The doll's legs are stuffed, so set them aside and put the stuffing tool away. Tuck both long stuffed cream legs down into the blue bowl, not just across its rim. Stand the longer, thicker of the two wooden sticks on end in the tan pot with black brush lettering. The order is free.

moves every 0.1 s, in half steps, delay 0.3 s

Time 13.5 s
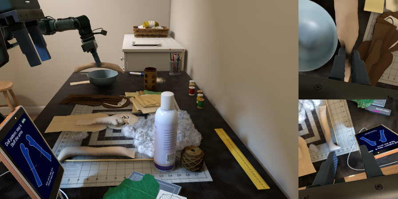C523 R442530370526597500502500400042e381509321 L436576539532595499514495401011e356531580

L489508566
L494504534
L498502510
hold
hold
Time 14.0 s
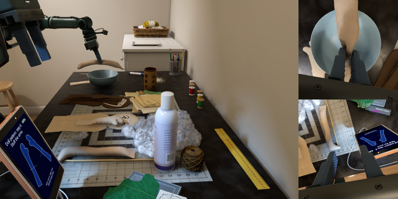C523 R442530370526597500502500400042e381509321 L432578565531595501518495402011e342527582

hold
hold
hold
hold
hold
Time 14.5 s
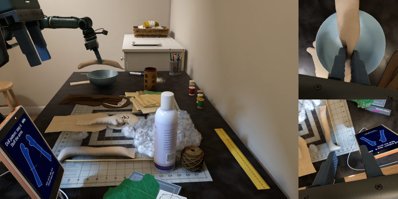C523 R442530370526597500502500400042e381509321 L432579566531595501518495402011e341526582

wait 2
L501524499500498503500
L504550499
L504560499500500506500
L504558499500500506500
L501552499498498507500
L501546499500498508500
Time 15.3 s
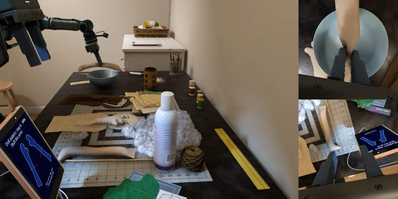C523 R442530370526597500502500400042e381509321 L432584566529596501519495402011e343527582

L500542500501498510500
L500540500500498511500
L500538500498498513500
L500538500498498513500e527508496
L500540500500498511500e526510495
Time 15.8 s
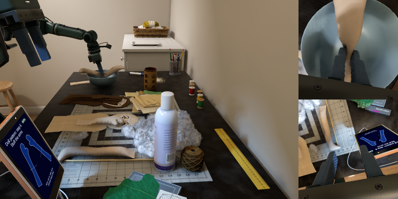C523 R442530370526597500502500400042e381509321 L433598566522598501520497402011e348532581

L501534499500496508533
L499522499498498507500
L500508500
hold
hold
